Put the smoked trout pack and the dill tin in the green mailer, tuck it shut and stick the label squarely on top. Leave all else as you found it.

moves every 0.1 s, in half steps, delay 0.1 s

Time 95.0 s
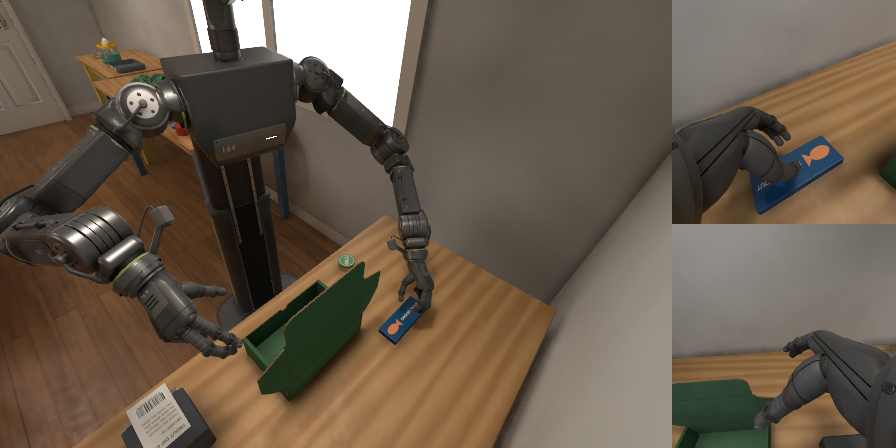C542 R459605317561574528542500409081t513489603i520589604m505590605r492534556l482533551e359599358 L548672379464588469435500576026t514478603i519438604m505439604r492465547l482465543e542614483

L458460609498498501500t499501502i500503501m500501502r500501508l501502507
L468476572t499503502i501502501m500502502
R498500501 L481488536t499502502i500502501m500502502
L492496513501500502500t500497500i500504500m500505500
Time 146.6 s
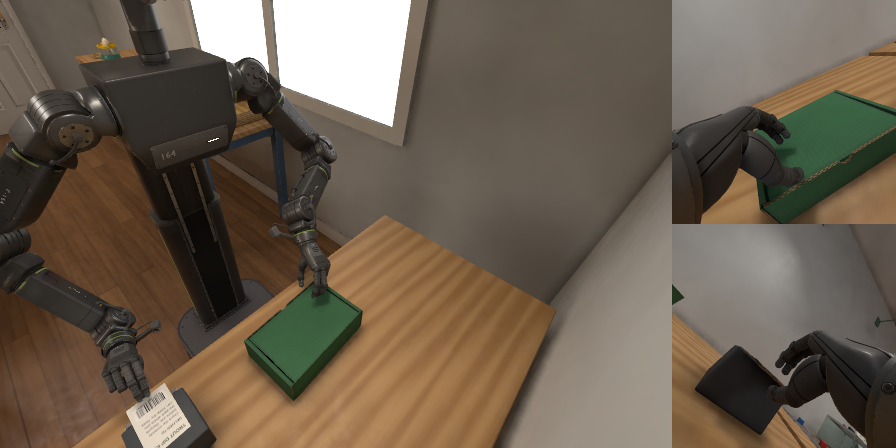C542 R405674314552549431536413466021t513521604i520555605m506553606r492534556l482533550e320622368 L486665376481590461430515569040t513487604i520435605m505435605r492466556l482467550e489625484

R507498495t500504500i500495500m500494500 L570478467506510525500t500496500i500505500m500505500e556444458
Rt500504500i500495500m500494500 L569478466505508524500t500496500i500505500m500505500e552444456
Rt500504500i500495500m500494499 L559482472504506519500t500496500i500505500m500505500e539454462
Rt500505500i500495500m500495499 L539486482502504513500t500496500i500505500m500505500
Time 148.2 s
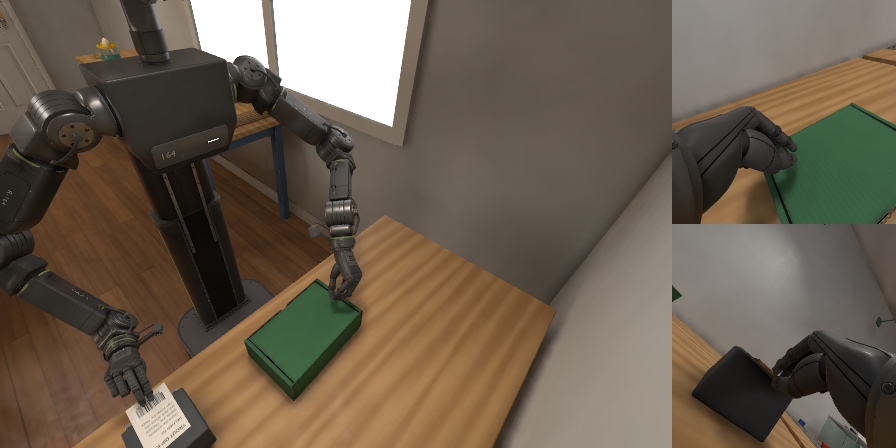C542 R406673313552549431536413466000t513533604i520543606m505543605r492534552l483533547e320622368 L500661369463587467433500574000t513468605i520458606m505458605r492466556l482467550e498615476

R510444493 Lt500496499i499502499m500502499
R511424492r500500498l500500498 Lt501493497i499504498m499504498r500500498l501500499
R510406493 Lt500495498i499503499m500503499l501500498
R517398500507502500500e475450471 Lr500500497
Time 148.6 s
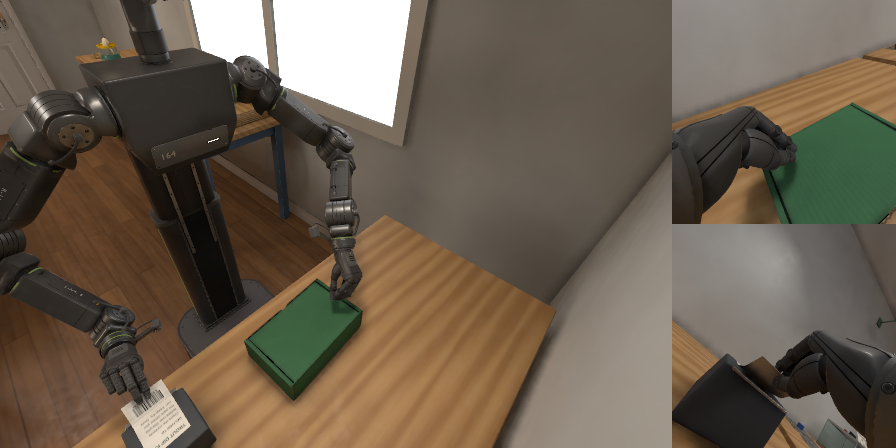C542 R408664312552550431537414465000t512533604i520542605m505542605r492533550l482533545e317617366 L500661369463587467433500574000t513465604i520459605m505459605r492466555l482467549e498615476

R531396509521504502500r500501498l500501499e479452471 Lt500496499m500502499l500500498
R558414530533506506500e499478478 Lr500500498l500500498
R584444553539504506500e526520491
R603470571536502506500e554556503
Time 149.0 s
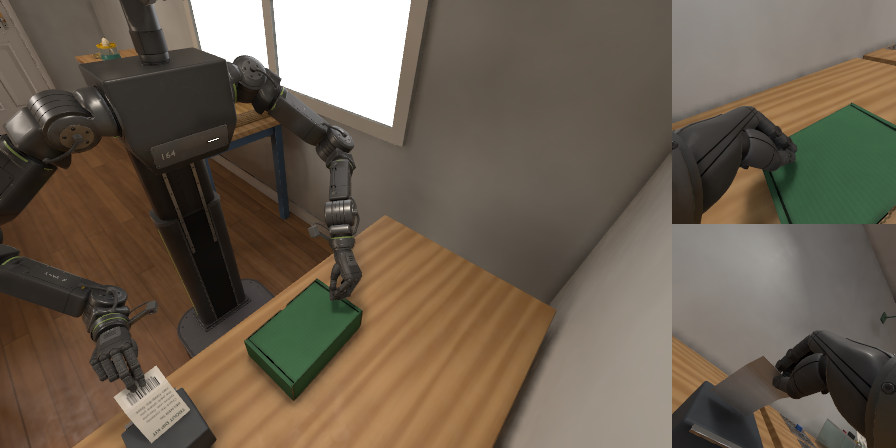C542 R414649313549559436536419454000t512533604i520542605m505542605r492534548l482534544e316613362 L500661369463587467433500574000t513466604i520459605m505459605r492466552l482467547e498615476

R613486582531500505500e575578512
R617492584524500503500t501509497r500501499l500501499e593584520
R618496585518498502500e603584524
R618496585511498502500e611578531
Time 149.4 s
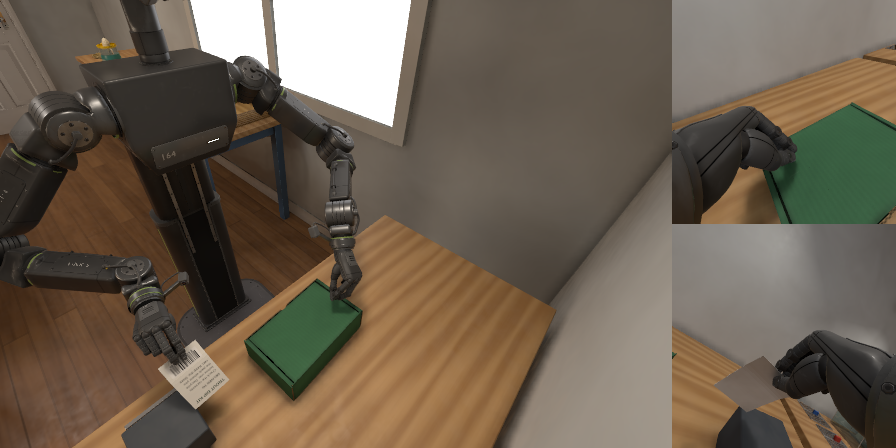C542 R432647326547570446537429440000t512533604i520542605m505542605r492535548l482534543e329626365 L500661369463587467433500574000t513466604i520459605m505459605r492466552l482467546e498615476

R616498587506496501500e614572536
R616498587497496500500e616562542
R616498587492494499500e616554545
R616498587486494498500e614544549
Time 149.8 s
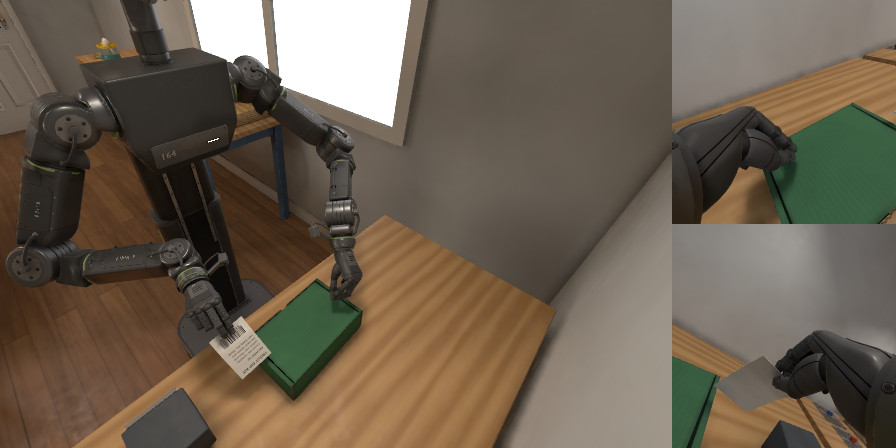C542 R451647339547571448538430439000t512533604i520542605m505542605r492535547l482535543e347637371 L500661369463587467433500574000t513466604i520459605m505459605r492466552l482467546e498615476

R613500586479492495500e611534548
R608502582472490495500e603524544
R599502577465488493500e592514535
R581502565464488491500e576506524
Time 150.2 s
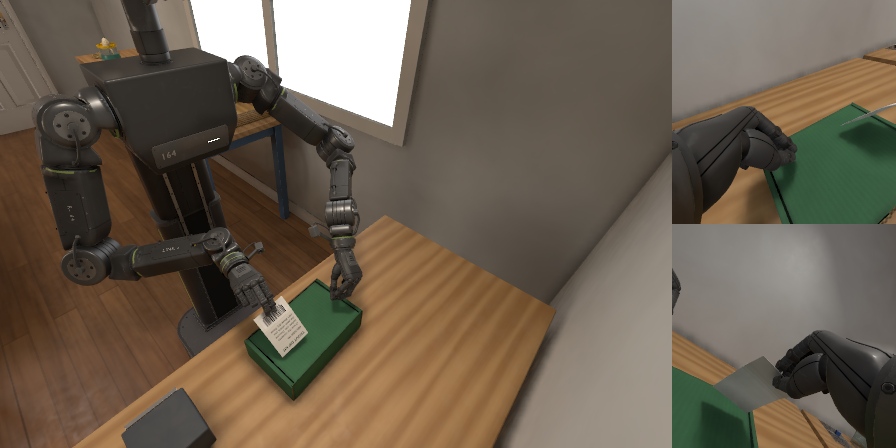C542 R470647352550564442539423450000t512533604i520542605m505542605r492535547l482535543e364642378 L500661369463587467433500574000t513466604i520459605m505459605r492466552l482467546e498615476

R559500549467490492500
R535500532474492494500
R517500517
hold
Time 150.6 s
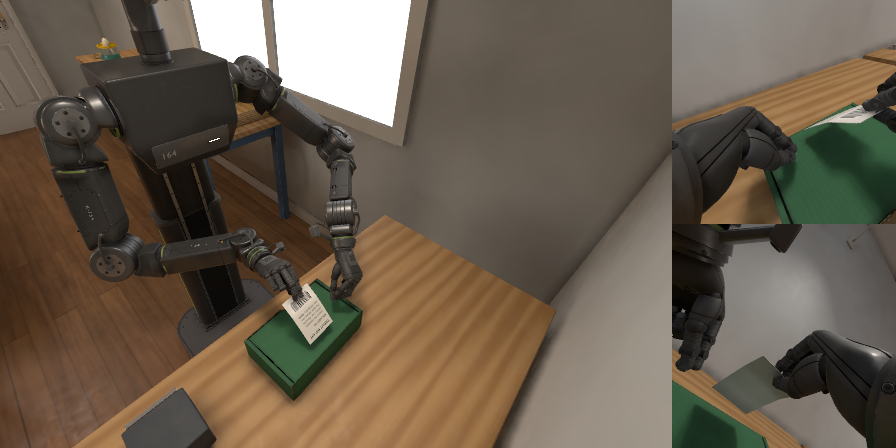C542 R480647359555551434538414466000t512533604i520542605m505542605r492535547l482535543e372642380 L500661369463586467433500574000t513466604i520459605m505459605r492466552l482467546e498615476

hold
hold
hold
hold
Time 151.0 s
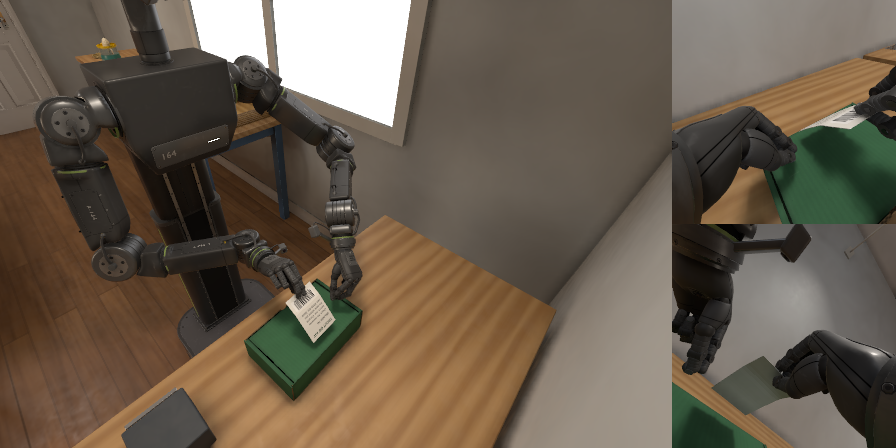C542 R480647360556550434538413468000t512533604i520542605m505542605r492535547l482535543e372642380 L500661369462586467433500574000t513466604i520459605m505459605r492466552l482467546e498615476

hold
R496498498
R493498497
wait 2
R497500500
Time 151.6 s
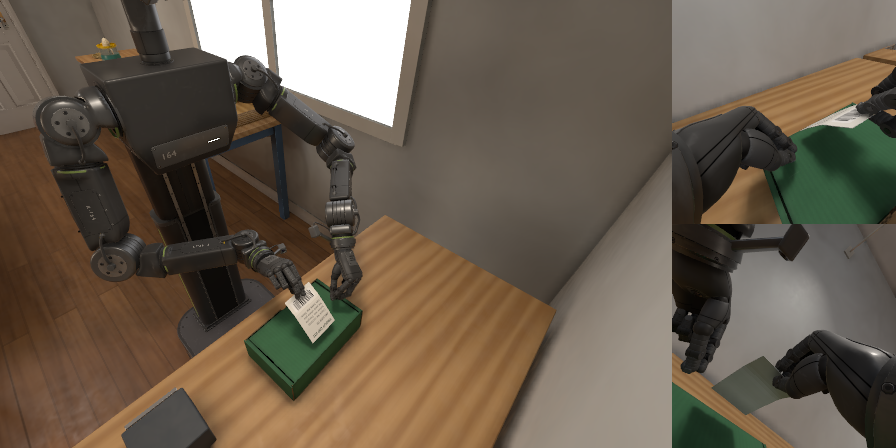C542 R480647359556550434538413468000t512533604i520542605m505542605r492535547l482535543e371642380 L500661369462586467433500574000t513466604i520459605m505459605r492466552l482467546e498615476

hold
hold
hold
hold
hold
Rt500508497r499501500
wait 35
Ri498493497m500494496
hold
R498510501498500501500
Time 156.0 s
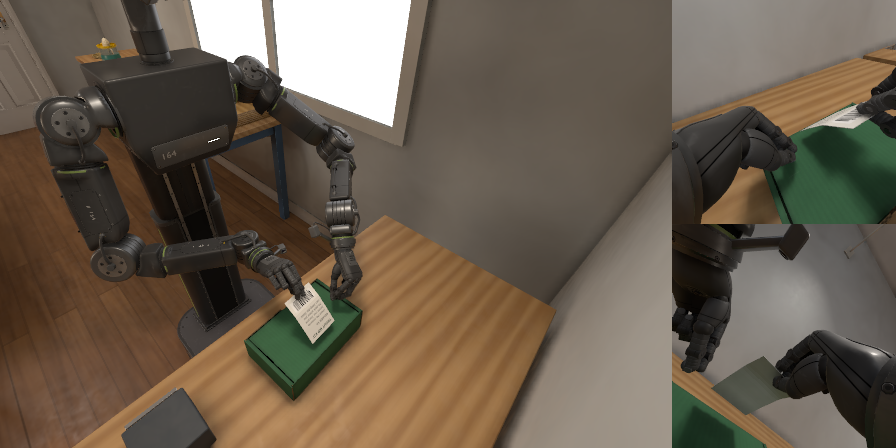C542 R480647359556550434538413468000t512533604i520541605m505542605r491536547l482535542e371642380 L500661369462586467433500574000t513466604i520459605m505459605r492466552l482467546e498615476

R497532502497500502500 L497500500
R493552505495500503500 L494504495
R487560509 L488508484
R480560514 L479512471
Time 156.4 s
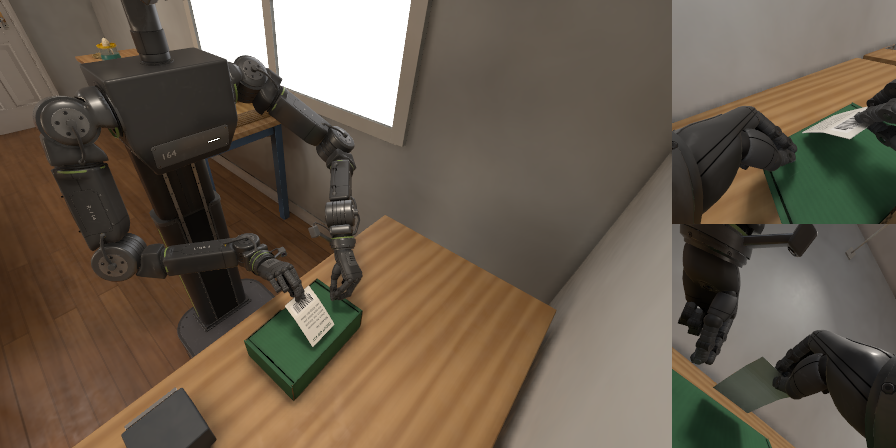C542 R480653360555549433540413469000t512533604i519541605m505541605r491536547l482535542e372642381 L500661368463586467433500574000t513466604i520459605m505459605r492466552l482467546e498615475

R476558517 L471516457
R475556520 L464520442
R477554519 L456526428
R480548514 L456530425
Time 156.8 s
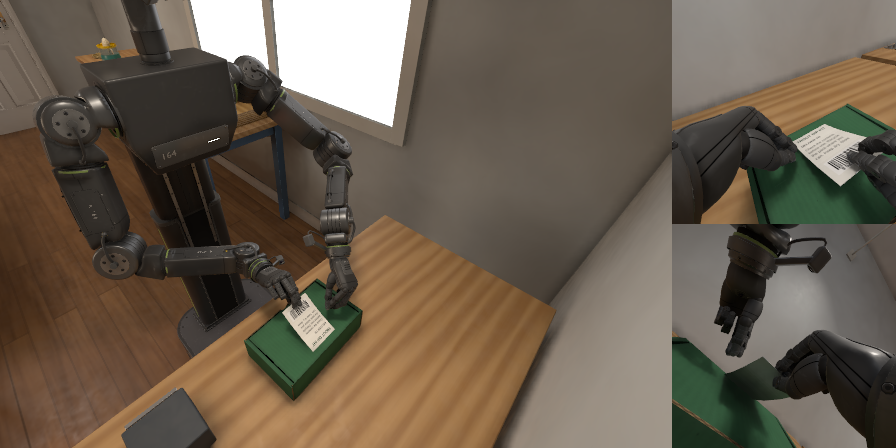C542 R476662363555549433540413470000t512533604i519541605m505541605r491536547l482535542e370643383 L496664361462586467433500574000t513466604i520459605m505459605r492466552l482467546e494619467

R487540509 L463532438
R492530506 L471530457
L483526476
L490520490
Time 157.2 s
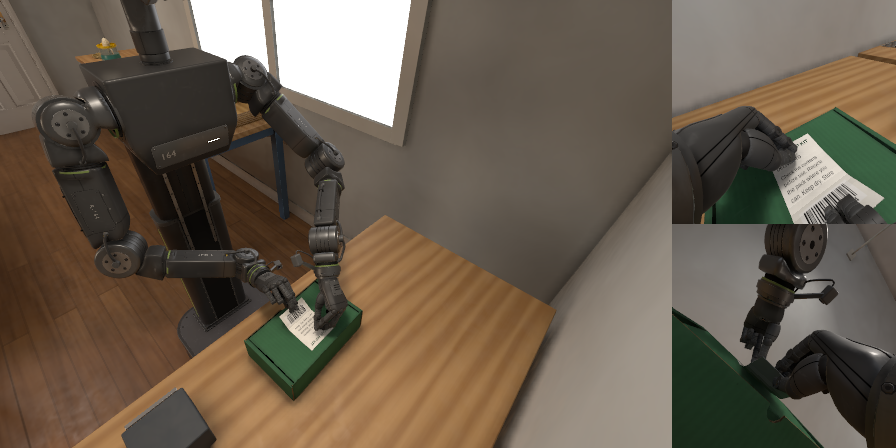C542 R474669364555549433540413470000t512533604i519541605m505541605r491536547l482535542e370643384 L490670351462586467433499575000t513465604i520459605m505459605r492466552l482467546e489621458

L495512496
R498500501i499494498m499495498 L497510500
Lr499499499
L497510502
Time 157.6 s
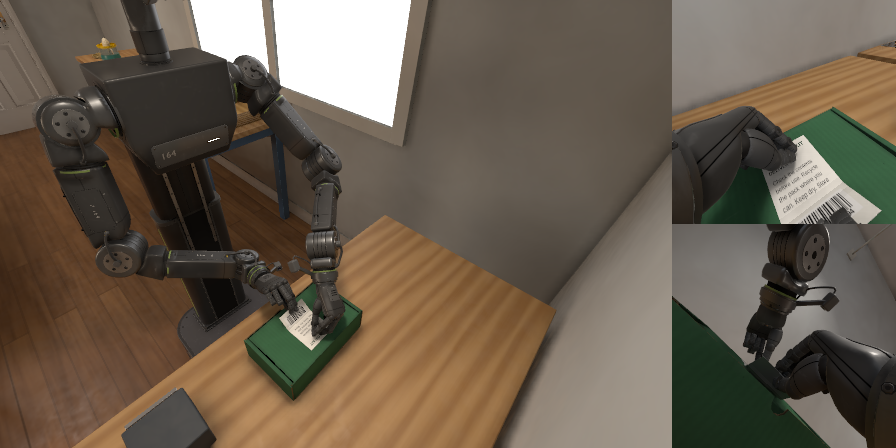C542 R474669364555549433540413470000t512532604i520541605m505541605r491536547l482535542e371643384 L490671350463586466433500574000t513466605i520459605m505461603r492466552l482467546e489621457

hold
hold
hold
hold
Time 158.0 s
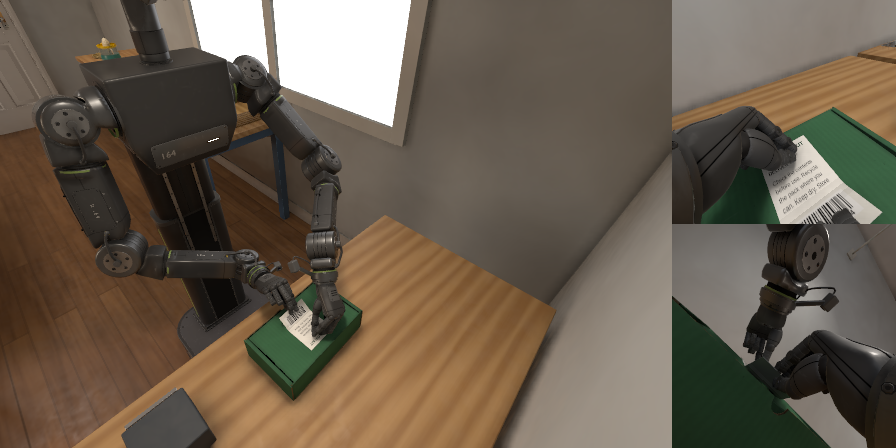C542 R474669364555549433540413470000t512532604i520541605m505541605r491536547l482535542e371643384 L490671350463586466433500574000t513466605i520459605m505461603r491465551l482467546e488621457

R501500502
Lt500496498m500499501
hold
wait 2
Rt502509497i497494497m500495497 Lm500499502
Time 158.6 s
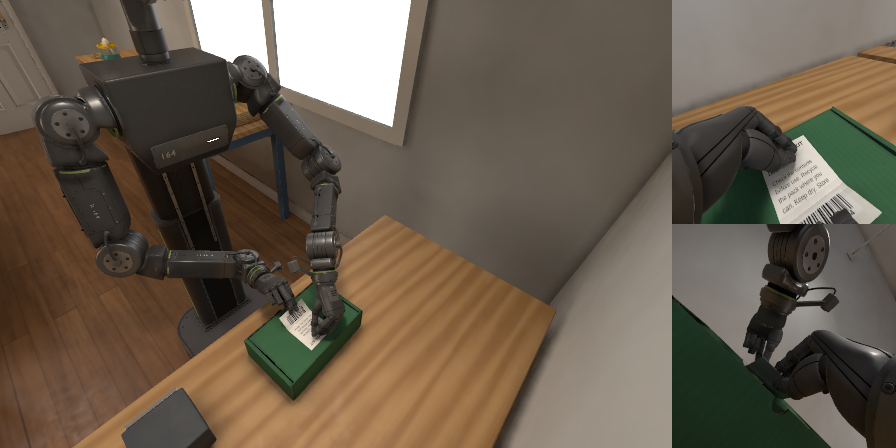C542 R474669364555549433540413470000t511532604i520541605m505541605r491536547l482535542e371643384 L490671350463587466433500574000t513466604i520459605m505461603r491465551l482467546e488622457

hold
Rt502508498i498495498m500496498
R502496499502500503500t501503499i500498499m500499499
R503492498505500507500t500499500i501500500m500501500 Lt501496499
R505490497512500513500t500499500i501501500m500501500
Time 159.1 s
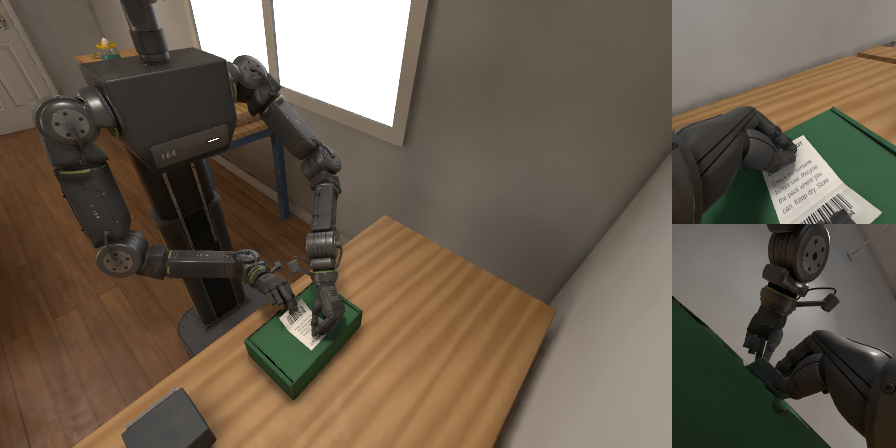C542 R475669364555550433541414469000t511532604i520541605m505541605r491536547l482535542e371643384 L490671350463586466433500574000t513466604i520459605m505461603r491465551l482467546e488622457

R505488497519500523500t500498500i500502501m500502500
R505488497524500530500t500497500i500503500m499503500
R502490499525500531500t500494500i500506500m499507500r500500501l500500501e494500502
R498492501524500530500t501491500i500509499m500509500l500499503e497500500
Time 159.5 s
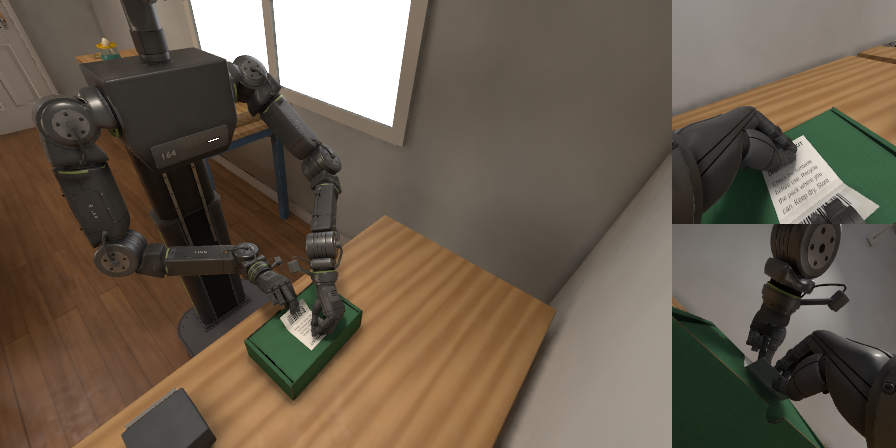C542 R475668363547563439551423460002t511529604i520543606m505544605r491536547l482535543e369644385 L490671350463586466433500574000t513466604i520459605m505461603r491465551l482467546e488621457

R496494505521500526500t501491500r500498505l501498503
R495496506517498520500t501494500r500499503l500499503
R493496507512498513500t501496500r501497504 Lt500495499
Rr500498503l500500501
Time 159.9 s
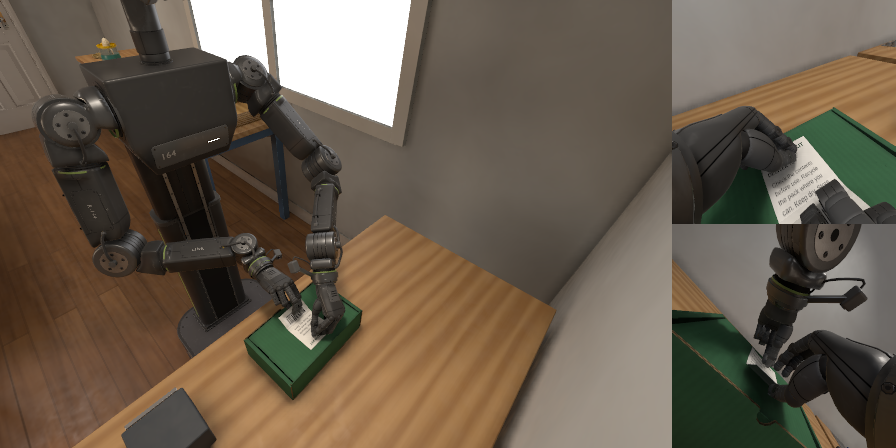C542 R475668364538575447561436453019t513521604i520552605m505552605r491534551l482533546e369644385 L490671350463586466433500574000t513467604i520459605m505463602r491465551l482467546e488622457

Rr500499503l500500501
Rt499500500r500501503l501499503
R498500501t499504500l501499503
Rt499506500
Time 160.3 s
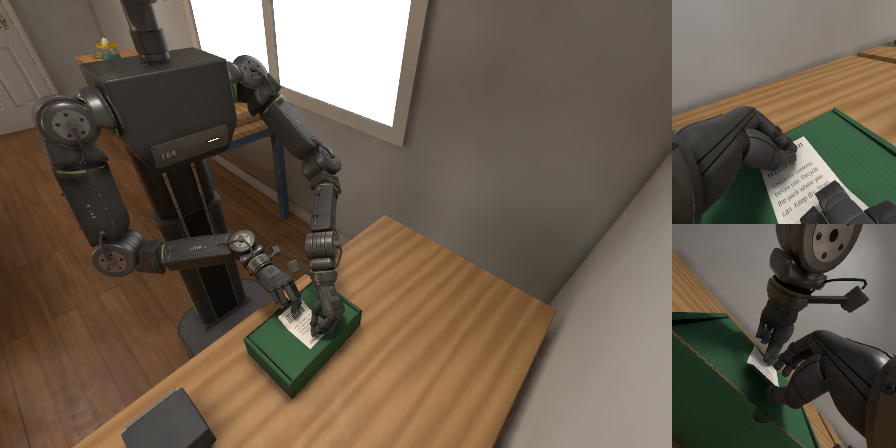C542 R474668364537577448562438452021t513519604i520553605m505552605r492533555l482533548e369644385 L489671350463586466433500574000t513466605i520459605m505463602r491465551l482467546e488622457

Rt500506500
R500500500501502502500
R499500498506502508500
R499498498514500517500
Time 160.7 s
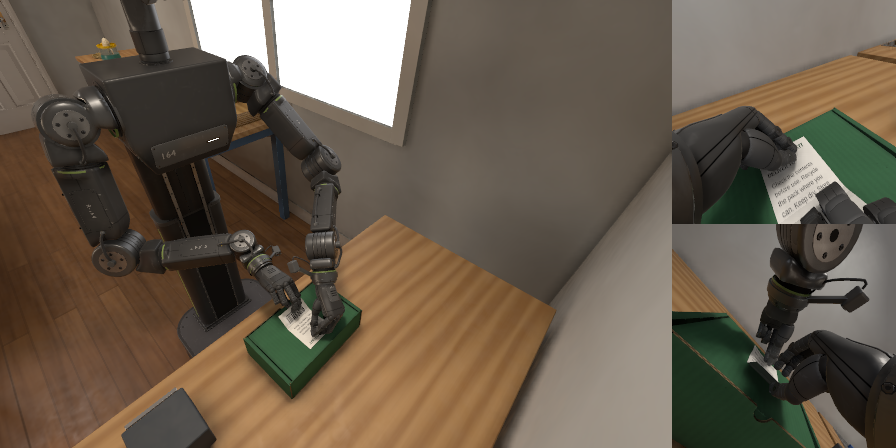C542 R474668364536578448562439451015t513525604i520553605m505552605r492534555l482532550e369644385 L489671350463586466433500574000t513466605i520459605m505463602r491465551l482467546e488622457

R500498500518500522500
R500498503519500523500
R498498504516500518500
R496498505512500513500
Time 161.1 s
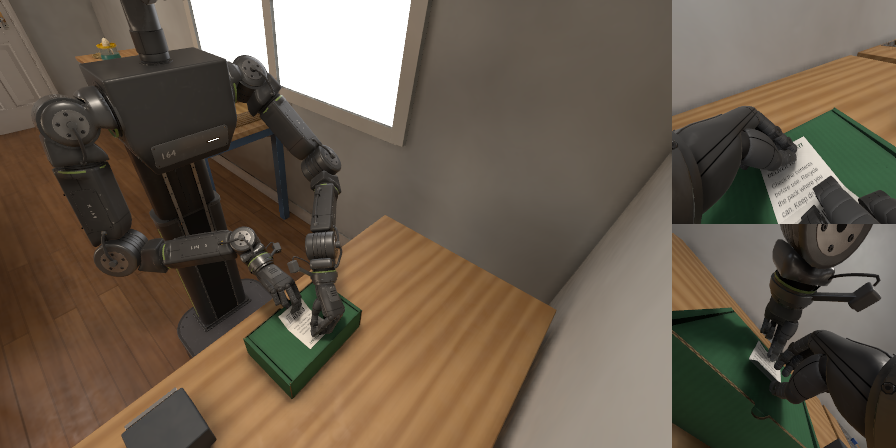C542 R474668365527586456568451446014t513526604i520553605m505552605r492534555l482532550e371643385 L490671350463586466433500574000t513466605i520459605m505463602r491465551l482467546e488622457

R497498502
hold
hold
hold
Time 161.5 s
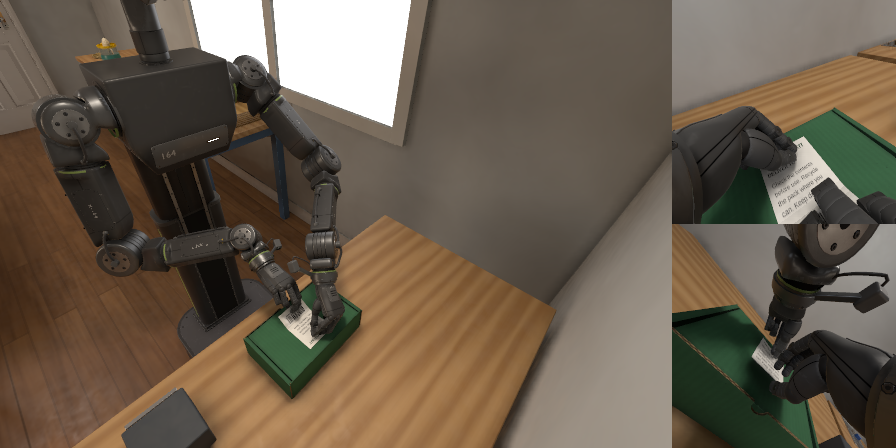C542 R473668365523589460570456444014t513526604i520553605m505552605r492534555l482532550e372643385 L490671350463586466433500574000t513466605i520459605m505463602r491465551l482467546e488622457

R479492505499498498500t500497500i500503500m500504500 L488490511
R456486504499498496500t500491500i500509500m500509500 L475474520500502500500
R437478488499494491500t500486500i500514500m500514500 L457478533
R424472466500492486500t500483500i500517500m500517500e409486455 L449490542e500512542
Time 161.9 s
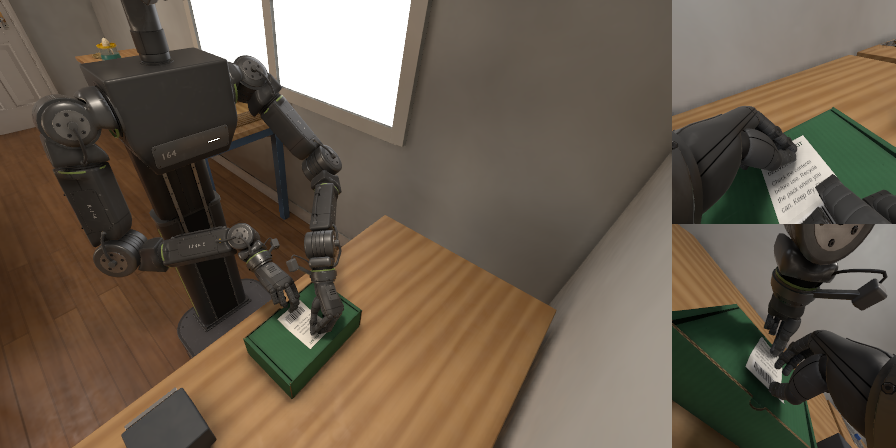C542 R470667365524588460570455445024t513521604i520558605m505558605r492534555l482532550e366644384 L488669352462586467433500575000t513466605i520459605m505460604r491465551l482467546e489622460

R421472438499490481500t500482500i500518500m500518500 L454510535
R423478417498490480500t500481500i500518500m500519500 L470524524
R427484405498490480500t500481499i500517499m500519500 L485522510
R428486399497490482500 L492512506
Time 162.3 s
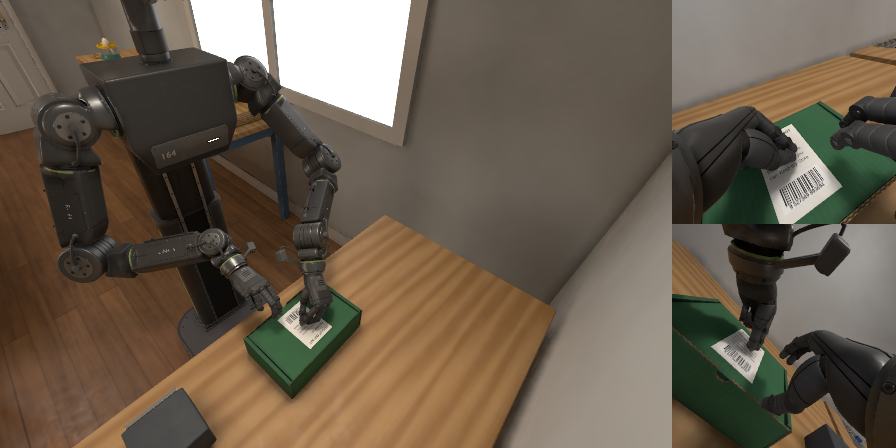C542 R458663356535585461568448449068t513499605i520580606m505580605r492534555l482532550e349639374 L481671357462586467434500575000t513465605i520458605m505460604r491465551l482467546e488625464

R428486399497490482500i500506499e408442440 L490492510
R428484399497490482500e413440447 L483478517
R426484400499490481500e418442458 L468480528
R430486405497490482500e430450474 L458492537
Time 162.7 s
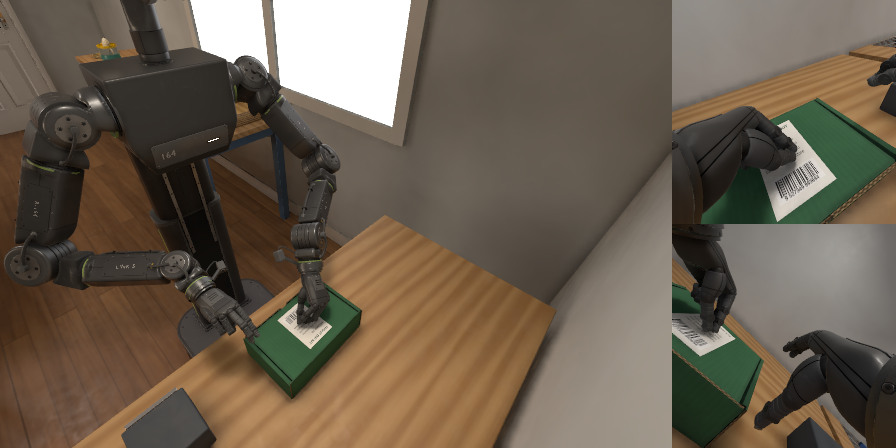C542 R447660339546580462565441453081t513489603i520589604m505590605r492534555l482532550e334630366 L480669358462586467434500575000t513465605i520458605m505460604r491465551l482467546e488625467

R449490433498492487500 L460512534
R472494464 L473524524
L488522514
hold
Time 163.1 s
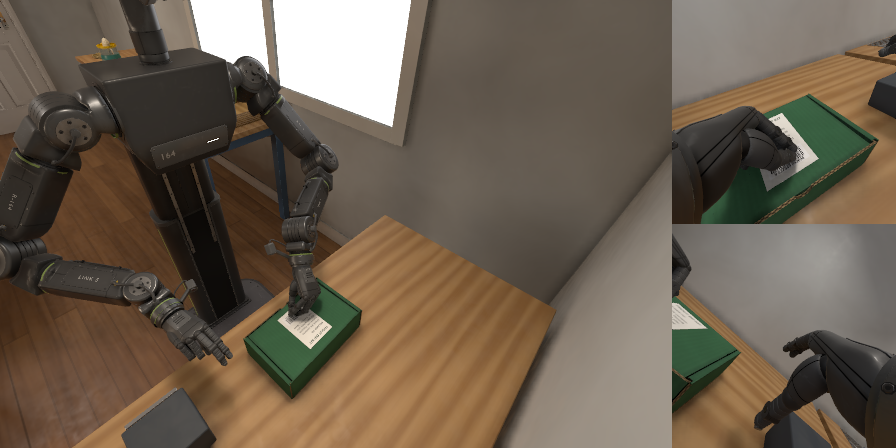C542 R439659329553577463563436456081t513489603i520589604m505590605r492534555l482532550e328625364 L474671363462586467434500575000t513465605i520458605m505460604r491465551l482467546e486627470

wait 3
L498508504
hold
R501498504
hold
hold
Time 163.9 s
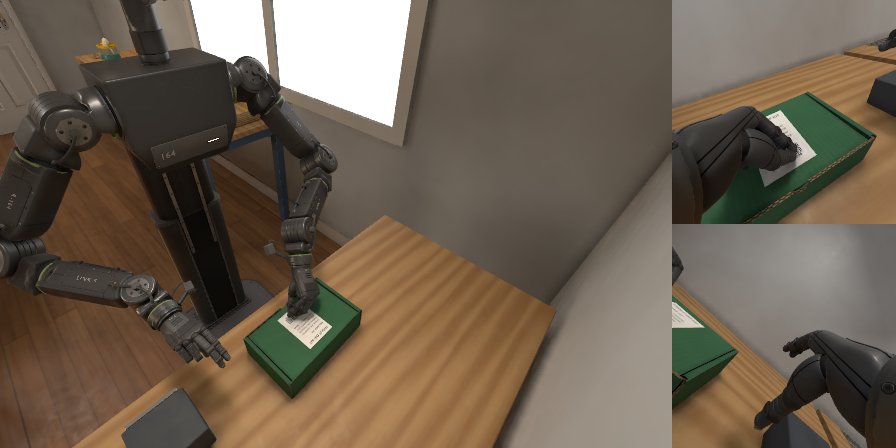C542 R439659328553577463563436456081t513489603i520589604m505590605r492534555l482532550e328625364 L474671363462586466434500575000t513465605i520458605m505460604r491465551l482467546e486628470

hold
L505480511
L514456522500498500500t499508502i502490503m501488504r500500501l500500501
L533444543498494501500t499529502i503471503m501472505r500500502
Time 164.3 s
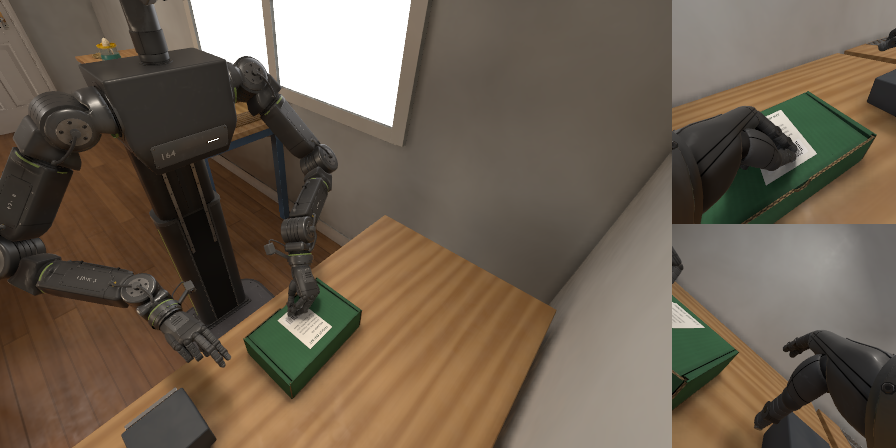C542 R439659329553577463563436456081t513489603i520589604m505590605r492534555l482532550e328625364 L475669364463587467434500575000t513466605i520457606m505458605r491465551l482467546e487627472

L550450563498490501500t499543499i502460501m501456502l500500503
R500498503 L563462581498486501500t500538497i500466498m500465499r500500502e533468580
L568470589498486501500i497477496m499475496r500500502
L572474591498486501500
